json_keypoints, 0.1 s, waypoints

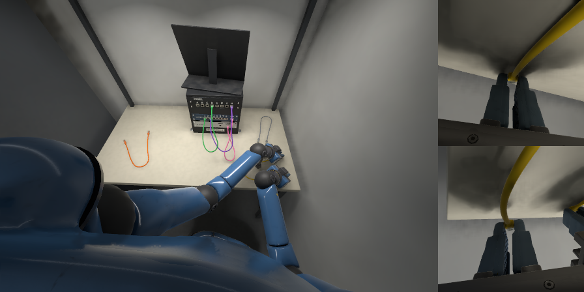R 523 -184 41, 60 -52 -61, 66 75 0, 11. L 646 -153 20, 52 -59 -62, 75 66 0, 12. Base. Camera 100 23 742, 56 19 -81, 32 -95 0
{"right": {"points": [451.1, -121.0, 113.8, 512.6, -195.2, 40.7, 532.9, -171.9, 40.6]}, "left": {"points": [584.0, -82.1, 94.4, 658.2, -142.4, 20.1, 634.4, -163.4, 20.2]}, "base": [0.0, 0.0, 0.000]}

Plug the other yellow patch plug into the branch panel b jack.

{"right": {"points": [451.5, -121.3, 114.5, 514.2, -193.2, 40.6, 531.2, -173.8, 40.7]}, "left": {"points": [584.1, -82.1, 91.2, 655.6, -144.6, 16.7, 636.3, -161.5, 16.8]}, "base": [-0.2, 0.0, 0.000]}
